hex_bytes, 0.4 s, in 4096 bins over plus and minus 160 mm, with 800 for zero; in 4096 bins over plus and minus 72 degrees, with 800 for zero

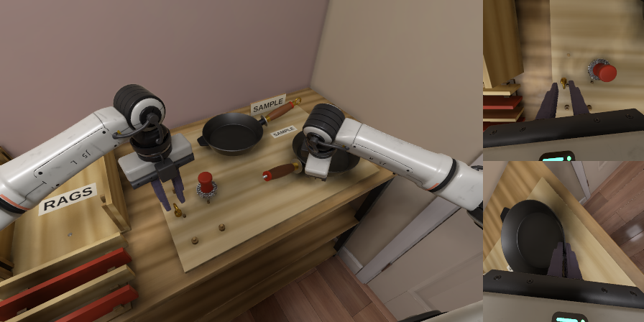R 227 501 438, 28 90 33, -33 41 -85, 5. L -163 468 318, 0 100 0, 79 0 61, 26. Head -16 46. Camera 541, 0 72 69, 100 0 0

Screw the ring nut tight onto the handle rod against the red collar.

800800800800800800FFF7F580A96A7FF801810CCA800800
